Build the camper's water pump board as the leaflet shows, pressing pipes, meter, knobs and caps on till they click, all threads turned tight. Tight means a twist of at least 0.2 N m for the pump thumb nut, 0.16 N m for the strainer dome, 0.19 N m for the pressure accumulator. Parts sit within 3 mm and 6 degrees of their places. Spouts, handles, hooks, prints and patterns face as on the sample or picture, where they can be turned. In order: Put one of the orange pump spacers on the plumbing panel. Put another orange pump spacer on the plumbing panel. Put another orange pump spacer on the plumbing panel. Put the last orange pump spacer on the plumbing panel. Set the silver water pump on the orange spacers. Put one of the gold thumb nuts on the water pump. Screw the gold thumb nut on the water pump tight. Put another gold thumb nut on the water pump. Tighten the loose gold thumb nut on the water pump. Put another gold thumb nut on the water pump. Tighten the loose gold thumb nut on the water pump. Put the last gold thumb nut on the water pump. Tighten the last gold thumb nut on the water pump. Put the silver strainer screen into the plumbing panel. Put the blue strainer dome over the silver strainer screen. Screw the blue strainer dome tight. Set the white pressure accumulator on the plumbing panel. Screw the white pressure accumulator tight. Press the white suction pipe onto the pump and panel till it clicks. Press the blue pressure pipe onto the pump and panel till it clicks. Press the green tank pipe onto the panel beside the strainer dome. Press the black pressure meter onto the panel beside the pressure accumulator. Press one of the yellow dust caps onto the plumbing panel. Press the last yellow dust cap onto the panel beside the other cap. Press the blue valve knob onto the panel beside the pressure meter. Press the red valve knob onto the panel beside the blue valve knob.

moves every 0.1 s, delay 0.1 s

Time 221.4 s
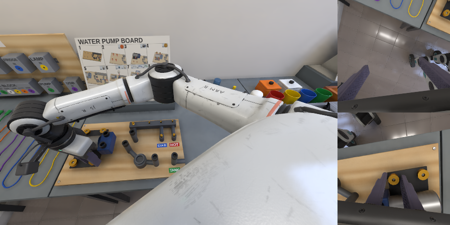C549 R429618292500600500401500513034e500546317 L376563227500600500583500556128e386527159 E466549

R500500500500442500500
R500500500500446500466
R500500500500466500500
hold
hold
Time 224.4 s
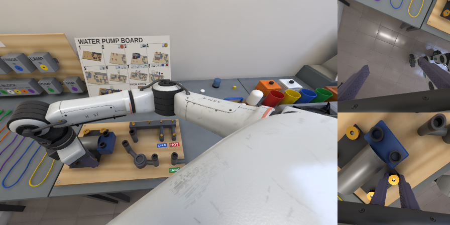C549 R429618292500600500565500424025e501557315 L376563227500600500583500556128e386527159 E466549

R500500500
hold
hold
hold
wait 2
R500500500500475500500
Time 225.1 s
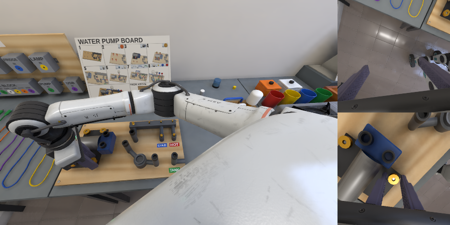C549 R429618292500600500557500418034e500557315 L376563227500600500583500556128e386527159 E466549

R500500500500450500500
R500500500500443500500
R500500500500443500500
R500500500499442500500
R500499500500442500500
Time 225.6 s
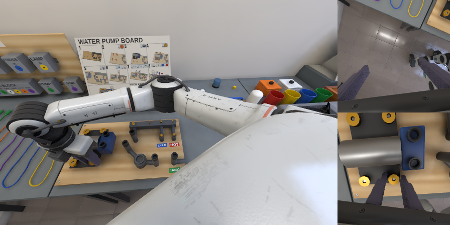C549 R429618292500600500600500496034e500554316 L376563227500600500583500556128e386527159 E466549

R500500500500442500500
R500500500500442500500
R500500500500443500500
R500500500500443500500
R499500500499442500500
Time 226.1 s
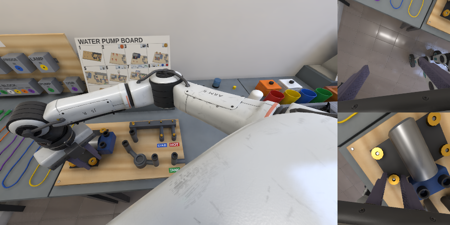C549 R429618292500600500548499588034e500550317 L376563227500600500583500556128e386527159 E466549

R500500500499442500500
R500500500500442500500e500499500
R500499500500442501500
R500500499500442500500
R500500500500443500500
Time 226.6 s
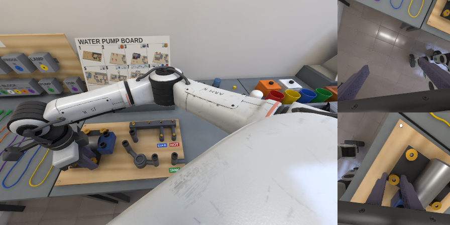C549 R429618292500600500442500582034e500548317 L376563227500600500583500556128e386527159 E466549

R500500500500443500500
R500500501500442500500
R500500500500442500500
R500500500500442500500
R500500500500442500500
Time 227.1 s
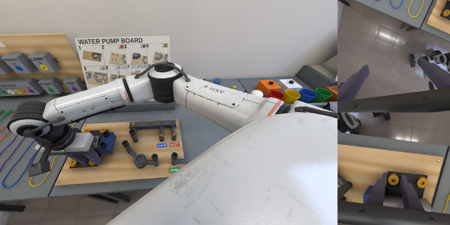C549 R429618292500600500401500485034e500546317 L376563227500600500583500556128e386527159 E466549

R500500500500443500500
R500500500500443500500
R500500500500446500466
R500500500500467500500
R500500500500489500500
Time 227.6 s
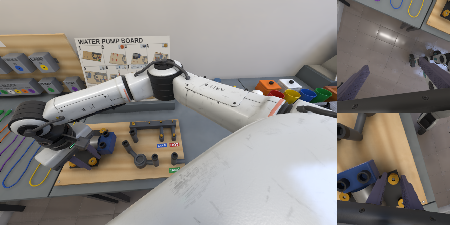C549 R429618292500600500462500407034e500544318 L376563227500600500583500556128e386527159 E466549

hold
hold
R500500499500500500500
R500500499500504500500
R500500499500525500500
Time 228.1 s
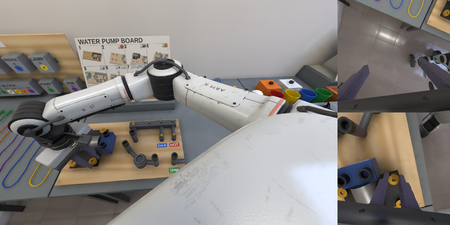C549 R429618292500600500465500406025e500544318 L376563227500600500583500556128e386527159 E466549

R500500499500547500500
R500500499500555500500e500506499
R500500499500557500500
R500500499499558500500
R500500499499558500500
